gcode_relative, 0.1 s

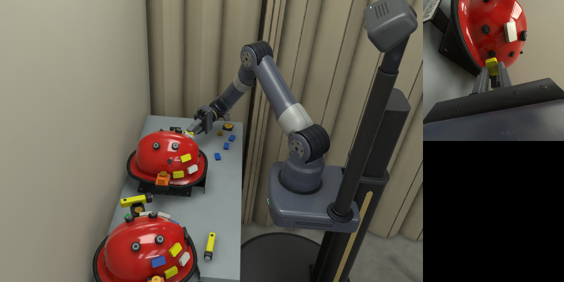R 489 -178 124, 55 82 -13, 5 12 99, 21. Base. Camera 362 1166 1125, 2 -79 -61, -100 -7 5

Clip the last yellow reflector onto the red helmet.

G91 G1 X2.3 Y7.2 Z-1.5 A0.2 B-0.4 C0.5 S0.5
